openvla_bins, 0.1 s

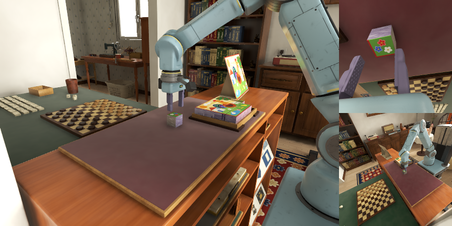R 5 -21 707, 0 94 33, -62 26 -74, 52. Base. Camera 309, 0 -94 -34

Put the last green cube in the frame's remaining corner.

128 128 128 128 128 128 183 128 128 128
